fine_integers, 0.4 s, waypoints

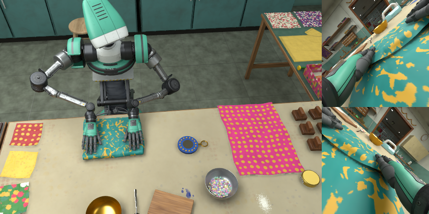R 607 -102 832, 40 -1 -92, 92 0 40, 29, tips 55 104 74, 27 144 96, 5 152 103, -18 145 97, -40 122 85. L 602 113 832, 39 0 -92, -92 0 -39, 30, tips 55 -104 74, 27 -144 96, 5 -153 103, -18 -145 97, -40 -123 85. Base. Camera 1607 158 2270, -66 8 -75, 10 99 1
60708,-10181,83240,19973,19896,4085,2904,5527,10373,7434,2694,14399,9632,506,15155,10315,-1779,14486,9738,-4006,12250,8530,60152,11309,83201,-19958,19995,-4092,2970,5521,-10373,7389,2656,-14438,9624,467,-15250,10276,-1767,-14467,9731,-4000,-12267,8495,0,0,0

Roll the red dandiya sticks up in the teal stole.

62592,-10120,83046,20035,19973,4001,2826,5503,10379,7444,2686,14411,9672,485,15013,10568,-1809,14520,9704,-3985,12275,8488,62120,11309,82969,-20024,20066,-3994,2781,5523,-10370,7391,2646,-14368,9698,467,-15051,10576,-1768,-14420,9782,-3978,-12276,8516,-5,2,0
